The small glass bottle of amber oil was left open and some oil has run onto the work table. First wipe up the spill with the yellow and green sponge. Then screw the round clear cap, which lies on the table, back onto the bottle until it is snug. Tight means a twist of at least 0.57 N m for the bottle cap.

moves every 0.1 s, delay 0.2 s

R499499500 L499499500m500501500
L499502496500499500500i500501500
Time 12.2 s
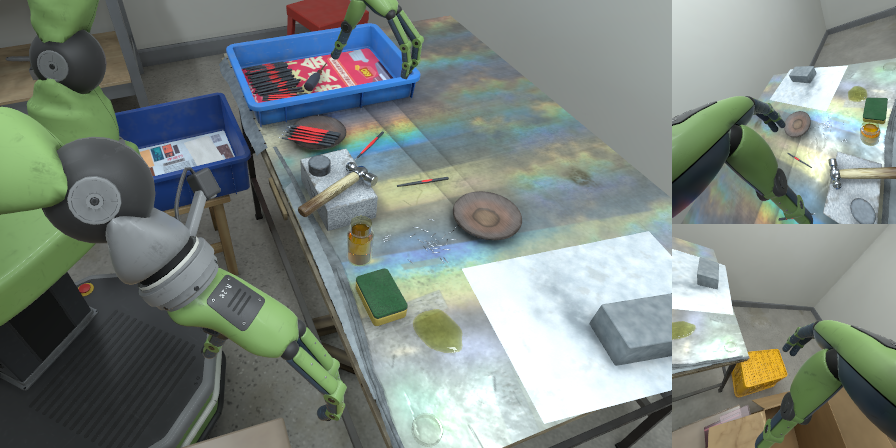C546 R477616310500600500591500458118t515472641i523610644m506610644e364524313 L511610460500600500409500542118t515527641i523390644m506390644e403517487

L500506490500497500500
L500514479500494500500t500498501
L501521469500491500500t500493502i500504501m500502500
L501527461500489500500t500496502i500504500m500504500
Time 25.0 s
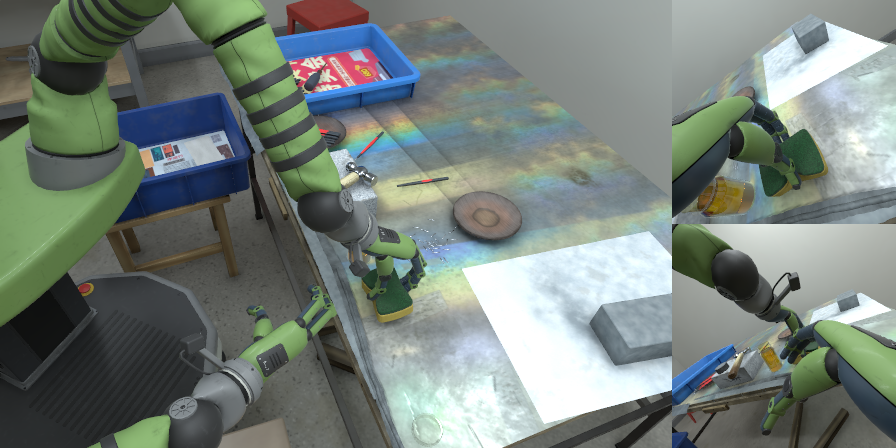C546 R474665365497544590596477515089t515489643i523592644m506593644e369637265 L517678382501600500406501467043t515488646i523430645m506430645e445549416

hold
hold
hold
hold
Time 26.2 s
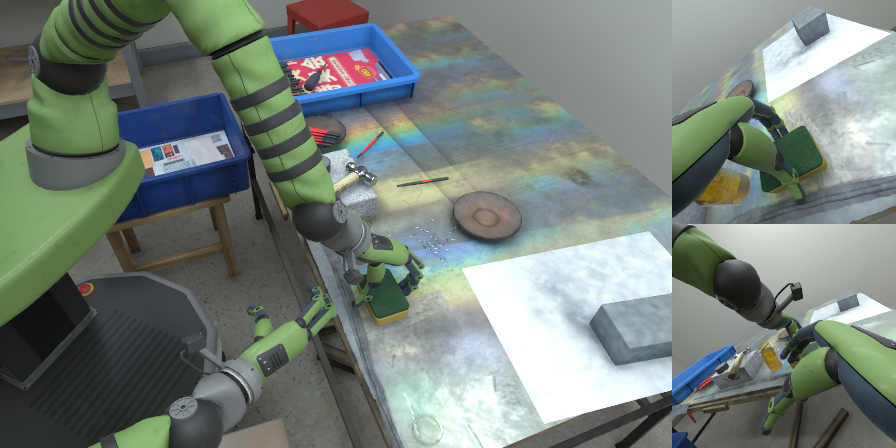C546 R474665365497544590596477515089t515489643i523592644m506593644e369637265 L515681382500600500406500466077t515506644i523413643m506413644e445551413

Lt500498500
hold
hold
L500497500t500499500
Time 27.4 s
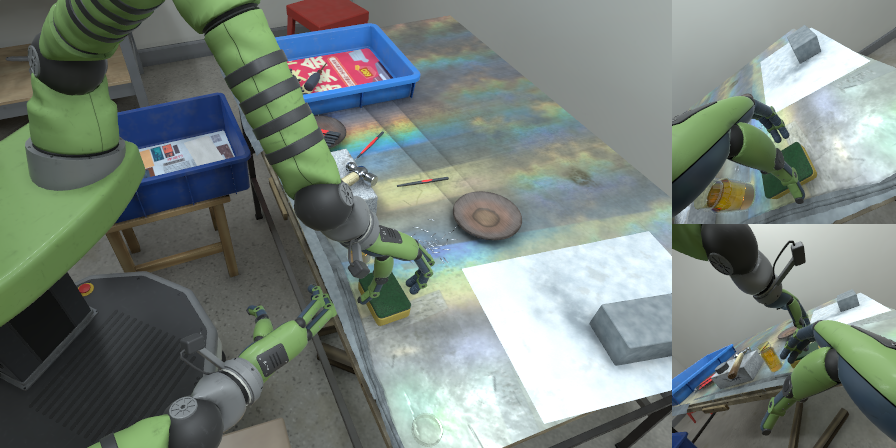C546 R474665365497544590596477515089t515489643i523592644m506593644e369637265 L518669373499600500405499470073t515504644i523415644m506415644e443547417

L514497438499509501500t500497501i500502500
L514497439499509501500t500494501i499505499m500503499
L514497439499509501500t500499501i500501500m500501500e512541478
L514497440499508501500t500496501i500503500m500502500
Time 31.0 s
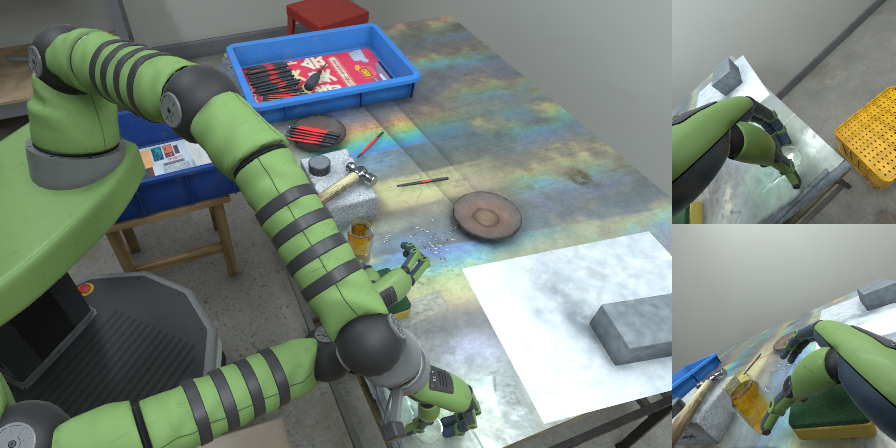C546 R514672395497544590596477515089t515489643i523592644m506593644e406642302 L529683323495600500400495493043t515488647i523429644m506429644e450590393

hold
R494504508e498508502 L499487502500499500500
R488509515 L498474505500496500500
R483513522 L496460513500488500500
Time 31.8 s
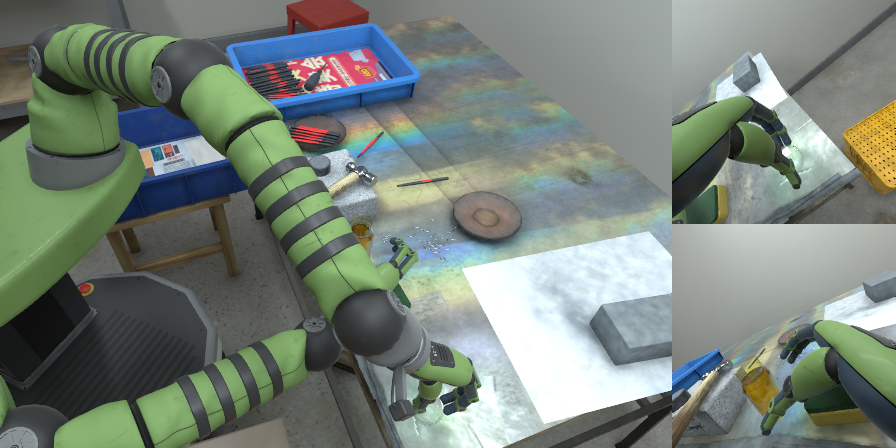C546 R510676402497544590596477515089t515489643i523592644m506593644e405645302 L527671328495600499403495478043t515488647i523430644m506429644e449581395

R488506518t500502500i500497500m500497500 L489458537500465501500
R492504512t500507501i500492500m500492500 L488461540500465501500
Rt500511502i500488500m500488500 L487464544500465501500
R498499502t500511502i500488500m500488500 L486471550500466501500
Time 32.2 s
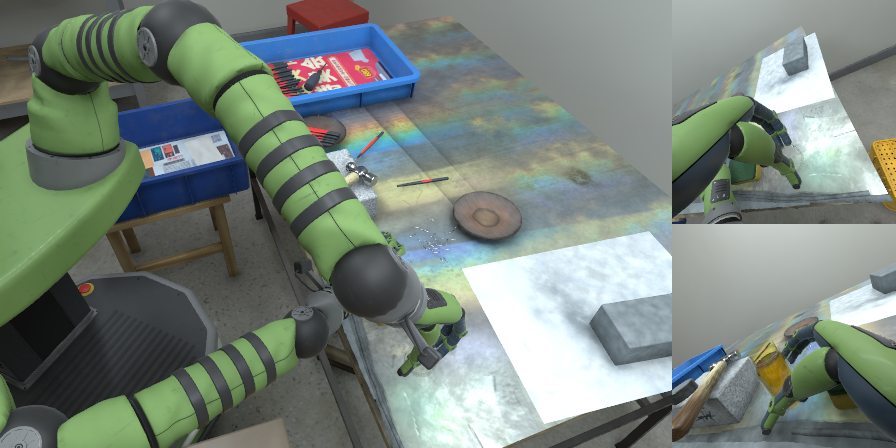C546 R505679408497544590596477515086t515490643i523590644m506591644e405647302 L525657339495600496419494441043t515488647i523430644m506429644e447571398

Rt500512502i500488500m500488500 L485479555500468501500
Rt500512501i500488500m500488500 L484488558500472501500
Rt500501500i500499500m500500499 L483494560500475501500
Rt500503501i500499499m500500499 L483498560500476501500e501475531
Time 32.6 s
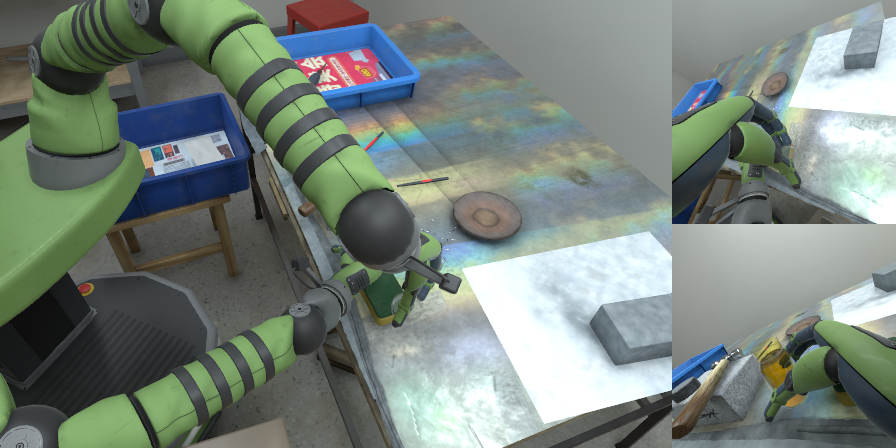C546 R505679409497544590596477515059t515503645i523576644m506576644e405647302 L520647356497600493448492415043t515488647i523430644m506429644e445560404

Ri499498499 L483499561501477501500e501477532
L483500561501477501500
Rt500502500 L483499560500477501500
L483499560500477501500
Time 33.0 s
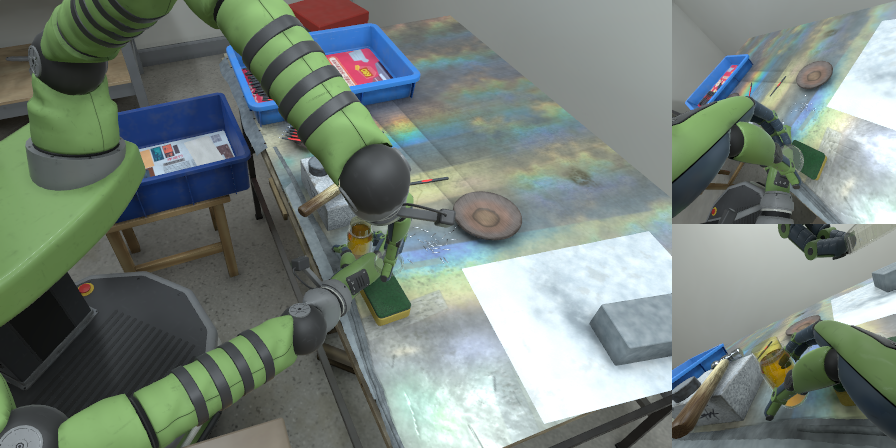C546 R505679409497544590596477515059t515504646i523577644m506577644e405647302 L515647376499600492474492404043t515488647i523430644m506429644e445550415

L483500560500478501500
L484506556500479500500
L485513551500481500500
L489521536500486500500
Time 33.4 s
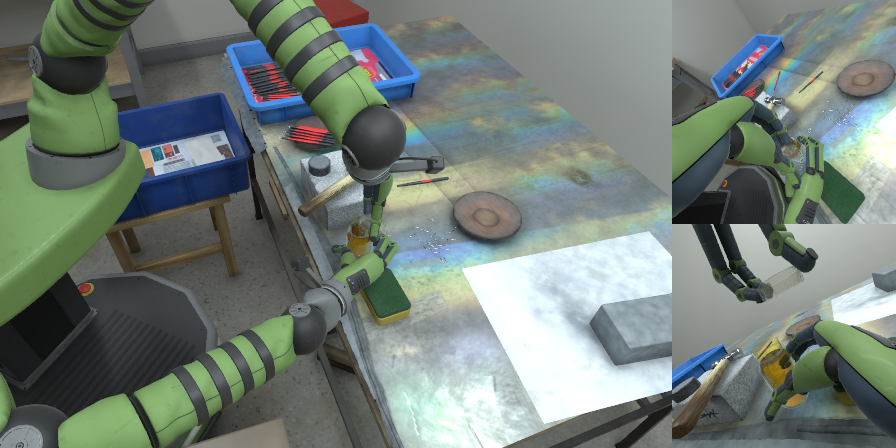C546 R505679409497544590596477515059t515503645i523577644m506577644e405647302 L510647397500600491501491400043t515488647i523430644m506429644e444542426

L493524520
L497518507
hold
L499501500
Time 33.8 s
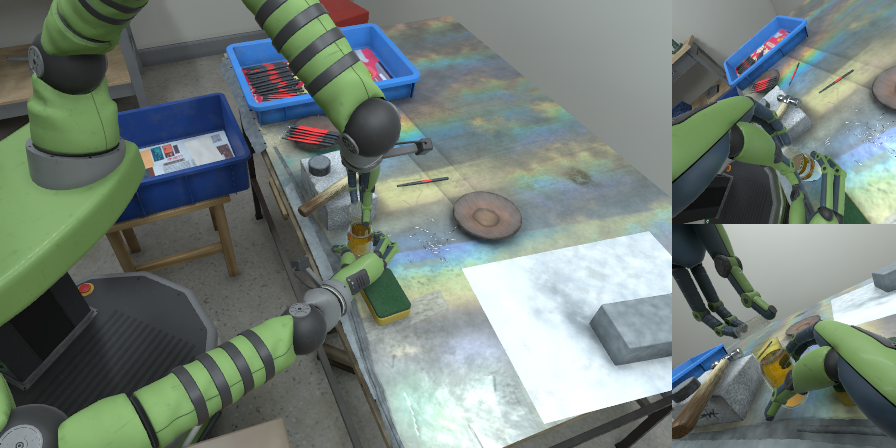C546 R505679409497544590596477515059t515503645i523577644m506577644e405647302 L507654409502600491516491402043t515488647i523430644m506429644e444540432

R499499500
hold
hold
hold
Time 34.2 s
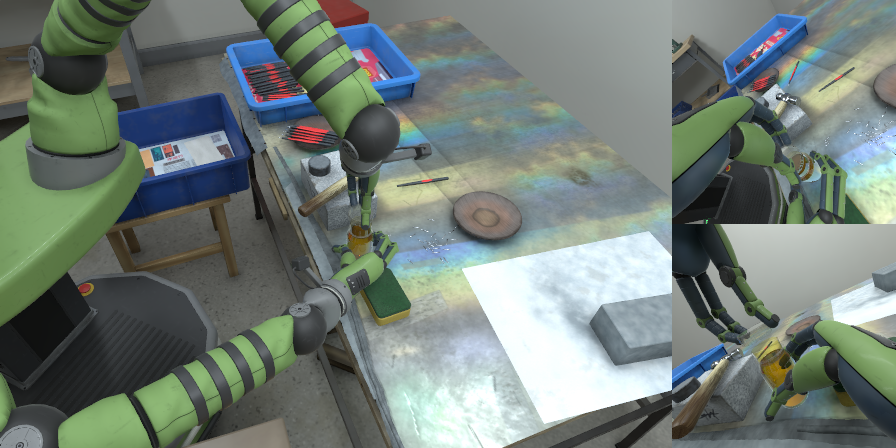C546 R505679409497544590596477515059t515503645i523577644m506577644e405647302 L507655409502600491516491402043t515488647i523430644m506429644e445541431

hold
L499499499
hold
hold
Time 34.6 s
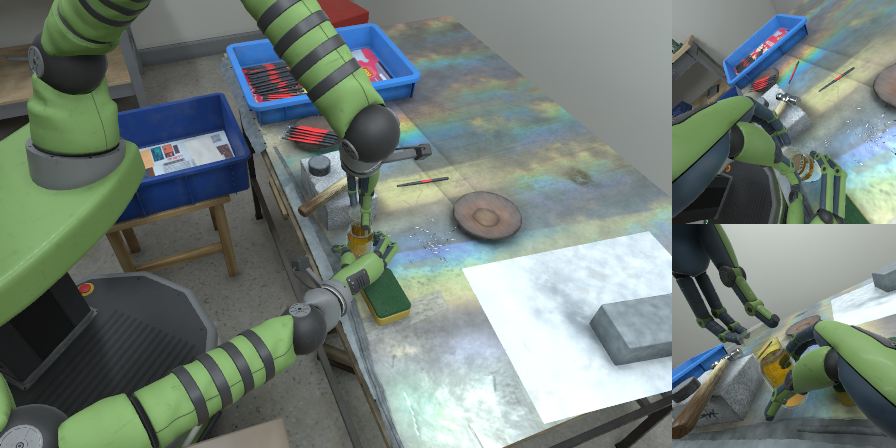C546 R505679409497544590596477515059t515503645i523577644m506577644e405647302 L507655409502600491516491402043t515488647i523430644m506429644e445541431

hold
L499501500
L500503499
L500506499
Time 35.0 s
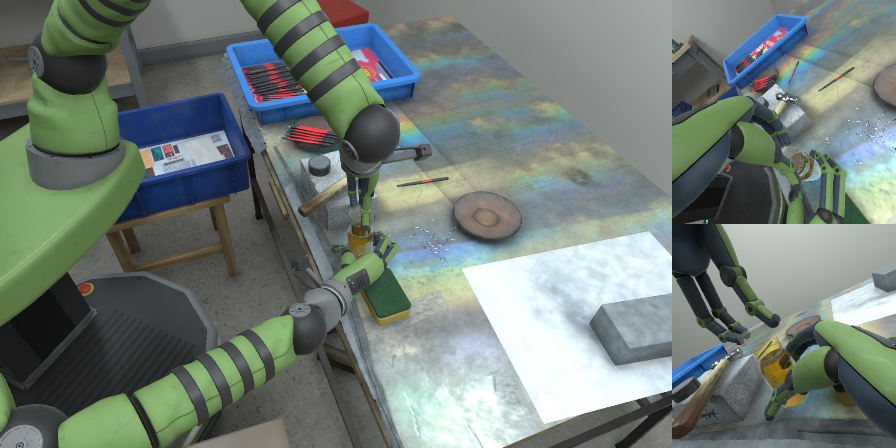C546 R505679409497544590596477515059t515503645i523577644m506577644e405647302 L507655408502600491516491402043t515488647i523430644m506429644e445541431

L500506500500499500500
L499507500
L499506500
L499507500500500500500
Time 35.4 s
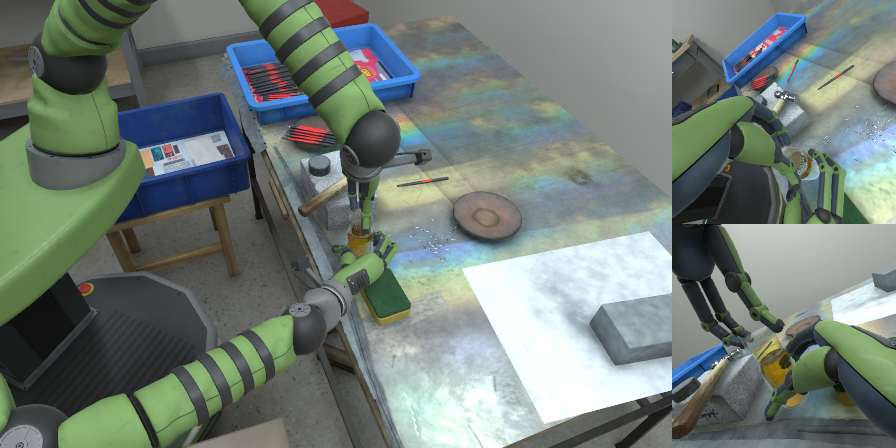C546 R505679409497544590596477515059t515503645i523577644m506577644e405647302 L507657408502600491516491402043t515488647i523430644m506429644e446542430

L499506500
L499506501
L499504500
hold
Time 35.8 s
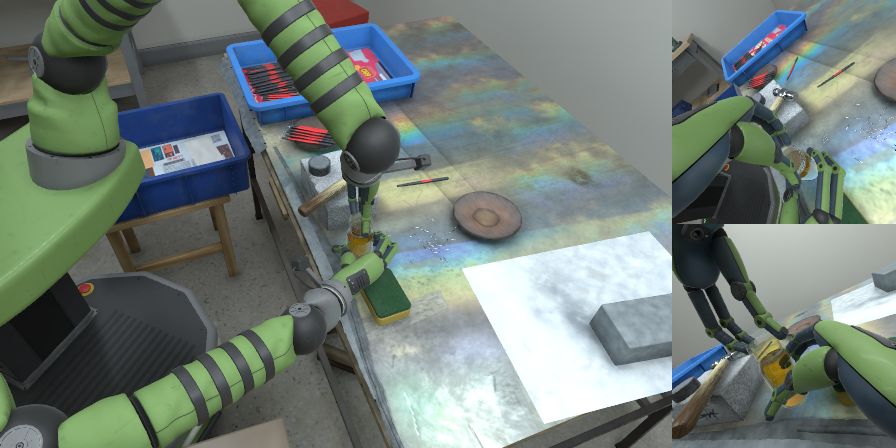C546 R505679409497544590596477515059t515503645i523577644m506577644e405647302 L507660408501600491517491402043t515488647i523430644m506429644e447544429

L499501500
hold
hold
L499501500500510500500e500499504
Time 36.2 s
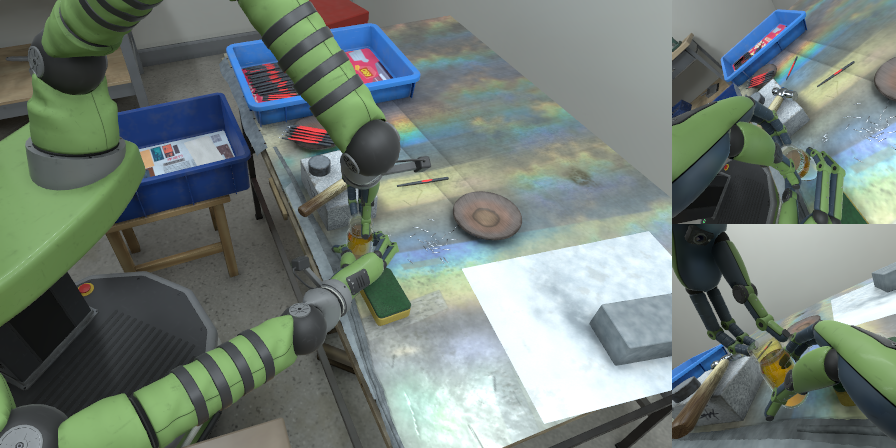C546 R505679409497544590596477515059t515503645i523577644m506577644e405647302 L507661408502600491517491402043t515488647i523430644m506429644e447544429

L499501500500521500500
L499501500500536500500
L499501500500546500500
L499501500500554500500
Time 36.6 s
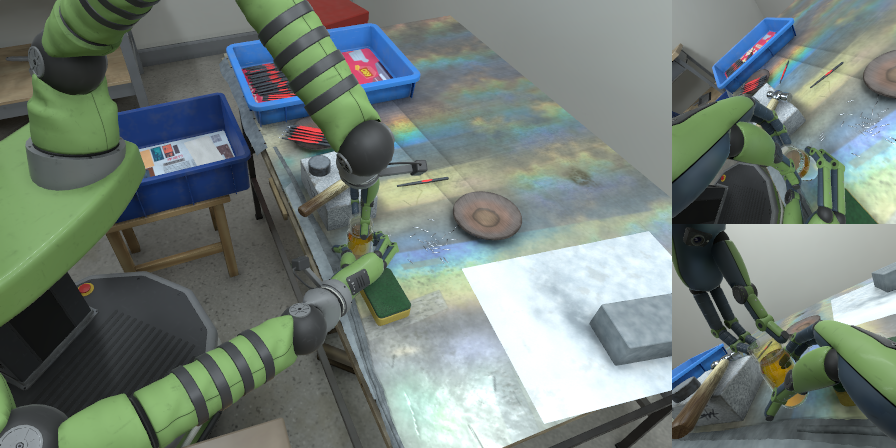C546 R505679409497544590596477515059t515503645i523577644m506577644e405647302 L507661408500600491503491400043t515488647i523430644m506429644e446543430

L499500499500557500500
L499500499500558500500e488483524
L499500500500558500500
L498501500500558500500
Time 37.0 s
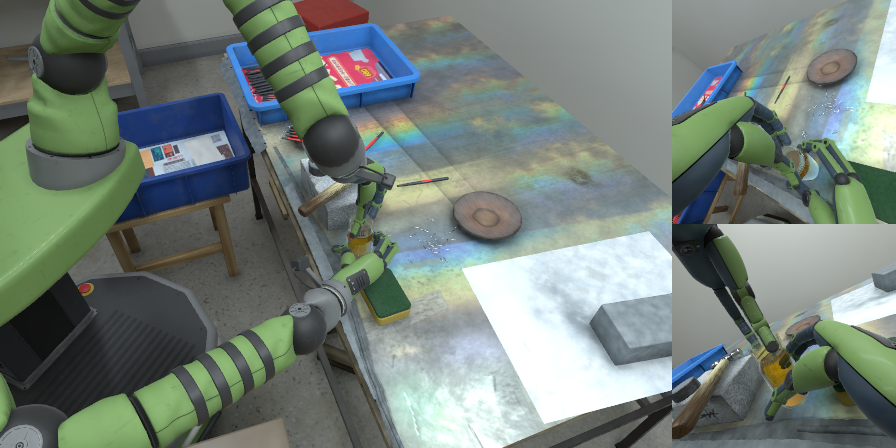C546 R505679409497544590596477515059t515503645i523577644m506577644e405647302 L507661408495600493445491417043t515488647i522430644m506430644e442537435

L498501500500558500500
L498501500499558500500
L498500500499556500500
L498500500499549500500
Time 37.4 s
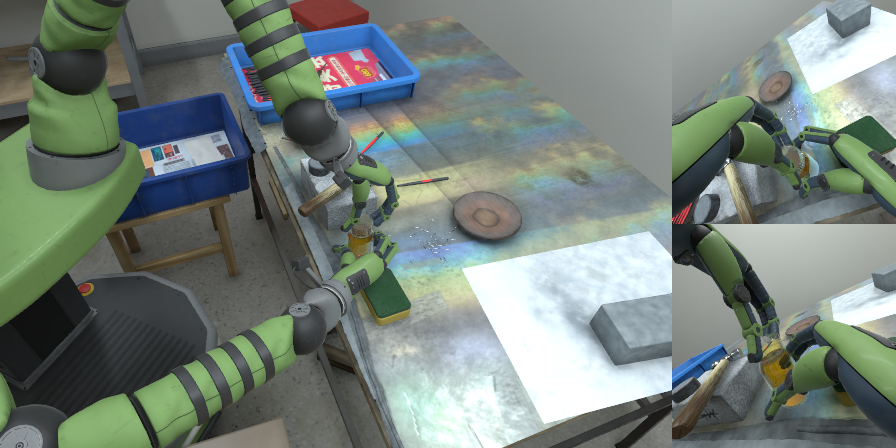C546 R505679409497544590596477515059t515503645i523577644m506577644e405647302 L507661408491600498405491470044t515489647i522430644m506430644e439532444

L498500500499541499500
L498500500499535500500
L498501500499531500500
L499501500500527500500
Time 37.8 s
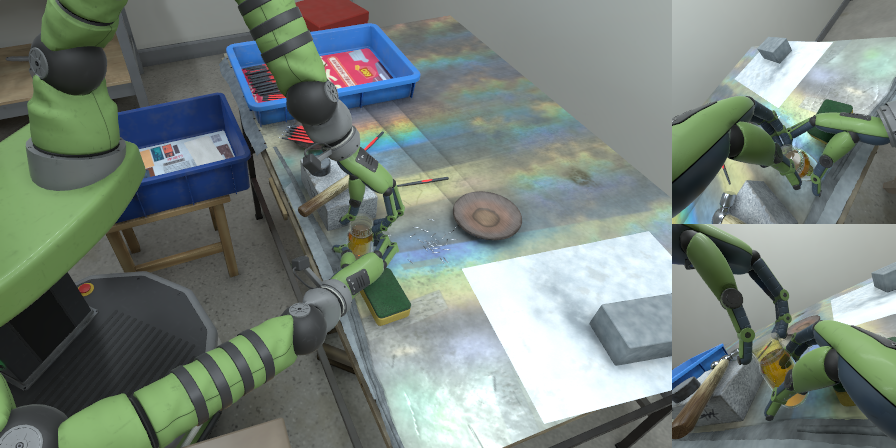C546 R505679409497544590596477515059t515503645i523577644m506577644e405647302 L506661408491600502402491520044t515489647i522430644m506430644e438531452

L499501500500524500500
L499501501500523500500
L499500501499522500500
L499500501499522500500e517525550
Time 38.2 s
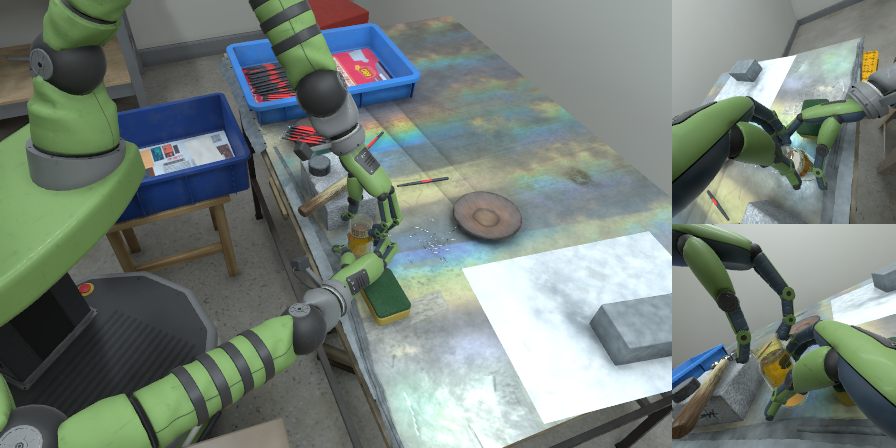C546 R505679409497544590596477515059t515503645i523577644m506577644e405647302 L506661408493600506416491554044t515489647i522430644m506430644e440532459

L499500500499524500500t499496500i501501500e518529549
L499501500500527500500e518534548
L499501500499529500500
L499500500499532500500
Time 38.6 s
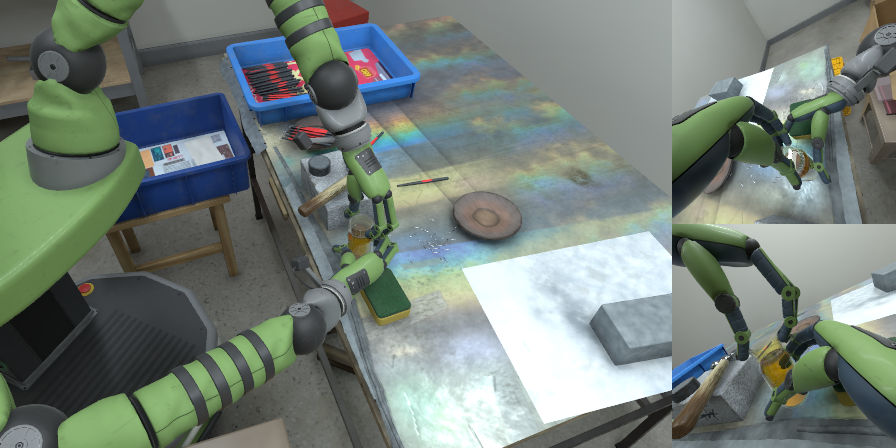C546 R505679409497544590596477515059t515503645i523577644m506577644e405647302 L506661408494600507434491574044t515489646i523430644m506430644e445539476

L499500501499538501500
L499500501499544501500
L499500501499543500500e521555526
L499500501499537500500m500501500
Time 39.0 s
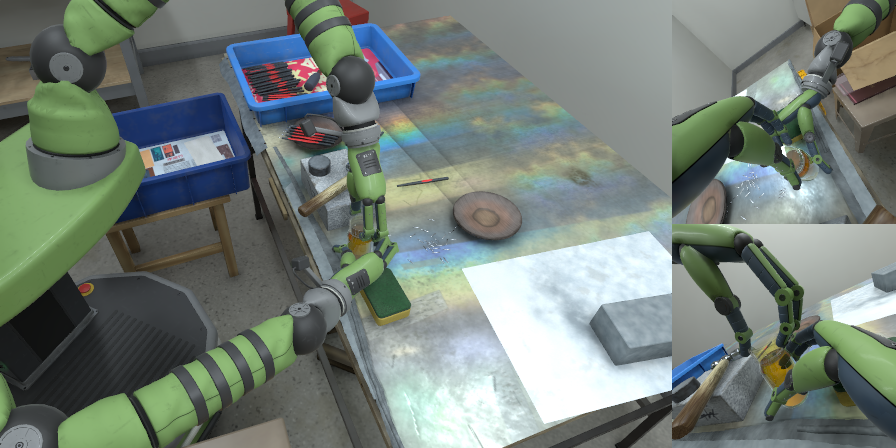C546 R505679409497544590596477515059t515503645i523577644m506577644e405647302 L506661408497600509461491592044t515489646i524430644m506430644e452554493

L499499500499524500500t500499500m500501500
L499500500t500501500i500499500m500500499
Lt500502500m500499500
Lt499502500i500498500m500498500
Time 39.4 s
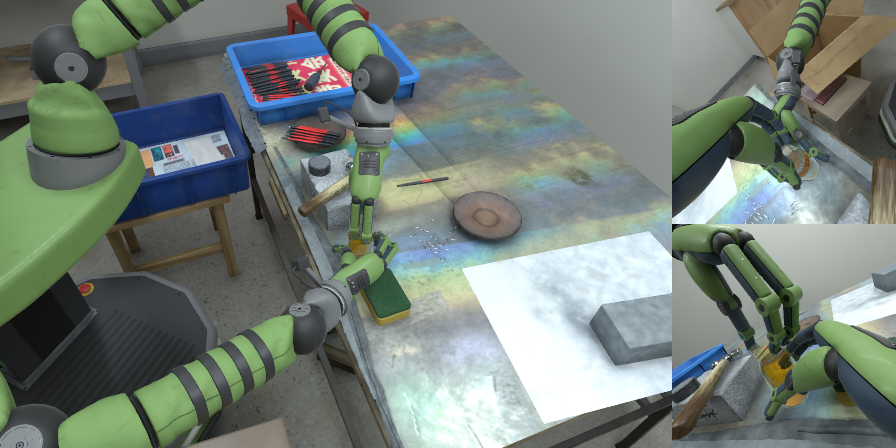C546 R505679409497544590596477515059t515503645i523577644m506577644e405647302 L507661409501600509504491600044t515489646i524430644m506430644e457569500

Lt499503500i500497500m500497500
Lt500505499i500495500m500494500
Lt500506499i500494500m500494500
Lt500504499
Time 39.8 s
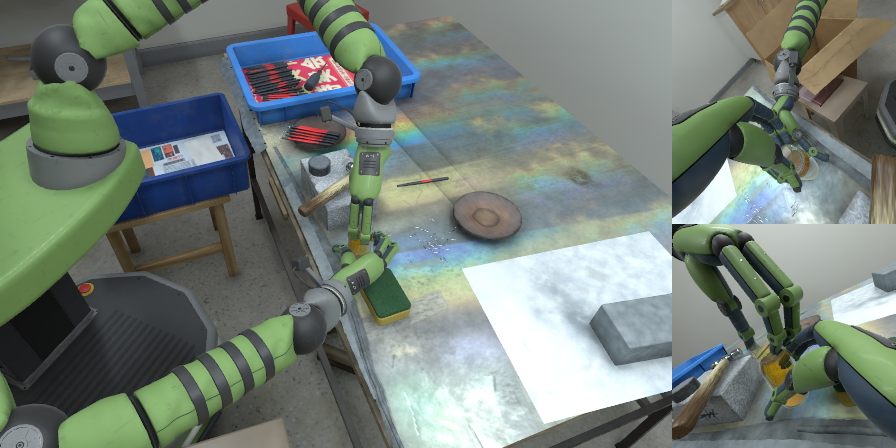C546 R505679409497544590596477515059t515503645i523577644m506577644e405647302 L507662409501600508507492599049t515492646i524427644m506427644e458570500

hold
Lt500501500
hold
hold
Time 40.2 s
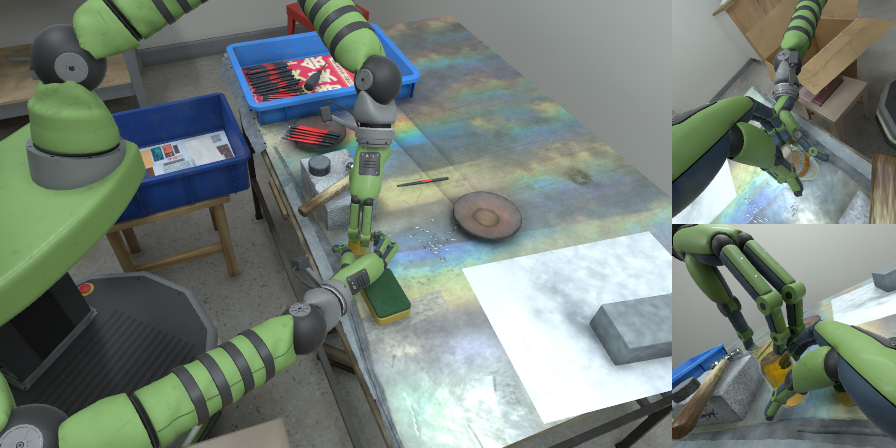C546 R505679409497544590596477515059t515503645i523577644m506577644e405647302 L507662409501600508507492599059t515496645i524422644m506422644e458570500

L499499500500492500500
L499499500499481500500
L498499500498468499500
L497500499497459499500
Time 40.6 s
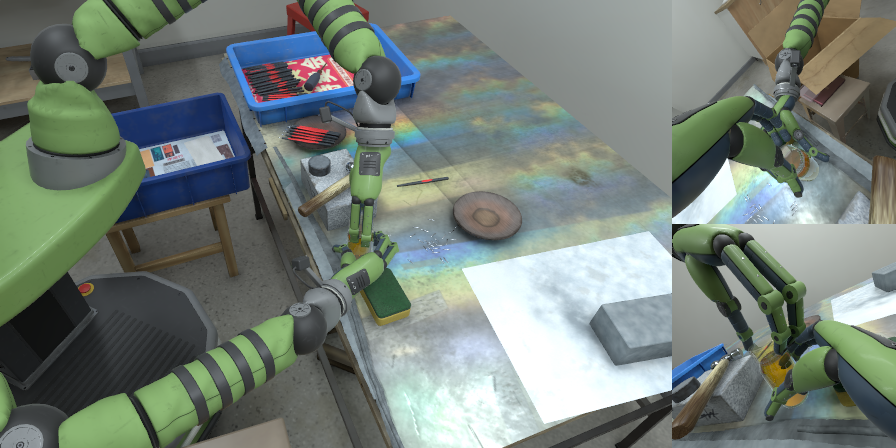C546 R505679409497544590596477515059t515503645i523577644m506577644e405647302 L507662409500600508506492600060t515497645i524421644m506422644e458570500

L497500500496459499500
L498499500497468498500
L499498501498478498500
L499499500499484499500e491475473
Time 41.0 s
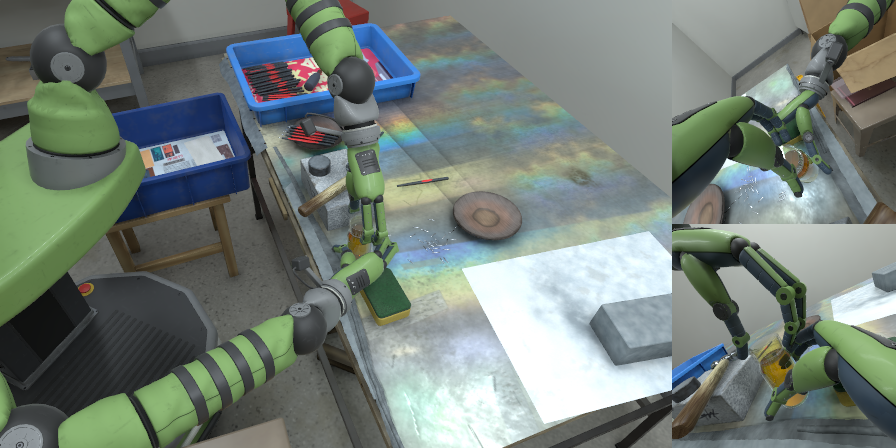C546 R505679409497544590596477515059t515503645i523577644m506577644e405647302 L506662409498600504460495591060t515497645i524421644m506422644e452555494

L498499500499486499500
L498500499499486499500
L498499499499486499500
L498499499499485499500
